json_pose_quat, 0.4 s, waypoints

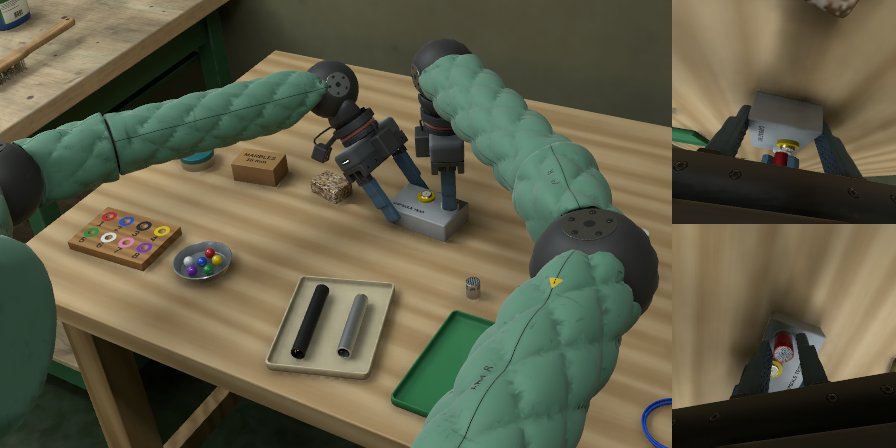R 964 158 54, 0 0 -100, -85 -53 0, 28. L 954 229 25, -1 -61 -79, 100 -2 0, 70. Camera -44 -472 900, 61 52 -60, 58 -81 -11
{"right": {"position": [0.964, 0.158, 0.054], "rotation": [0.001, -0.874, 0.485, 0.002], "gripper": 0.028}, "left": {"position": [0.954, 0.229, 0.025], "rotation": [0.225, 0.677, 0.662, -0.230], "gripper": 0.070}}

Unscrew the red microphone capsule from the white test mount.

{"right": {"position": [0.964, 0.157, 0.055], "rotation": [0.000, -0.578, 0.816, 0.000]}, "left": {"position": [0.955, 0.229, 0.025], "rotation": [0.226, 0.677, 0.662, -0.230], "gripper": 0.060}}
